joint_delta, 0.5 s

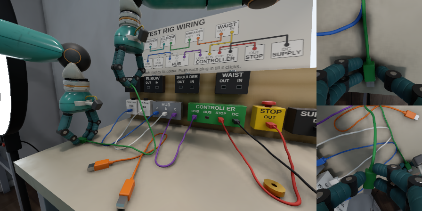R joints 127 26 -69 69 96 -95 -62, 534 91 191, 8 7 -99, -69 72 -1, 8, tips 0 -13 145, 12 13 146, -12 13 147. L joints 102 73 -80 110 86 -81 38, 503 242 18, 6 8 -100, -92 38 -3, 17, tips 0 18 145, 12 -17 147, -12 -16 147. Torso joints 388. Base. Head 0 9. Camera 189 0 171, 99 0 -16, 0 -100 0

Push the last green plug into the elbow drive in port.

R500500500499500500500492t500517492i500486494m500485494 L500496499501495499503501t500499500i500499501m500500500 B500500500
